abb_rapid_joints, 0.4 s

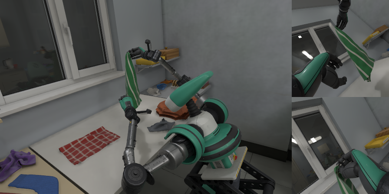R joints 149 17 -60 75 29 -80 115, 684 -45 1302, 86 48 -18, 51 -78 36, 0, tips 15 49 121, 23 59 126, 4 50 124, -13 49 121, -28 51 109. L joints 100 82 -47 136 45 -24 56, 580 135 1004, 72 -48 -50, -41 29 -87, 38, tips 15 -21 124, 21 -73 125, 4 -74 125, -13 -74 121, -28 -76 109. Torso joints 24. Base. Camera -211 880 1442, 60 -72 -35, -78 -62 -9
T_ROB_R: MoveAbsJ [149.4,17.2,-59.9,74.5,29.1,-80.4,114.7], vmax, fine, tool0;
T_ROB_R: g_MoveTo 0.0;
T_ROB_R: Set_thumb [15.0,49.2,120.9];
T_ROB_R: Set_index [23.1,58.5,126.3];
T_ROB_R: Set_middle [4.1,50.2,123.6];
T_ROB_R: Set_ring [-12.9,49.0,121.3];
T_ROB_R: Set_little [-27.8,50.9,109.4];
T_ROB_L: MoveAbsJ [100.3,82.1,-46.8,135.5,45.0,-23.8,56.3], vmax, fine, tool0;
T_ROB_L: g_MoveTo 37.7;
T_ROB_L: Set_thumb [15.1,-20.7,124.1];
T_ROB_L: Set_index [20.9,-73.2,125.0];
T_ROB_L: Set_middle [4.0,-73.5,125.2];
T_ROB_L: Set_ring [-12.8,-74.2,121.4];
T_ROB_L: Set_little [-27.7,-76.3,109.4];
Set_torso [24.0];
Set_base [0.0,0.0,0.0];

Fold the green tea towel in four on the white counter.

T_ROB_R: MoveAbsJ [148.1,15.2,-57.5,74.3,26.5,-85.7,128.6], vmax, fine, tool0;
T_ROB_R: Set_thumb [18.2,68.0,110.9];
T_ROB_R: Set_index [20.0,39.1,118.3];
T_ROB_R: Set_middle [4.5,46.2,121.5];
T_ROB_L: MoveAbsJ [100.2,82.1,-46.9,135.5,45.0,-23.8,56.4], vmax, fine, tool0;
T_ROB_L: g_MoveTo 37.6;
T_ROB_L: Set_thumb [15.1,-20.6,124.1];
T_ROB_L: Set_index [21.0,-72.5,125.0];
T_ROB_L: Set_middle [4.0,-73.4,125.2];
T_ROB_L: Set_ring [-12.8,-74.9,121.3];
T_ROB_L: Set_little [-27.7,-76.2,109.4];
Set_base [0.0,0.1,0.0];
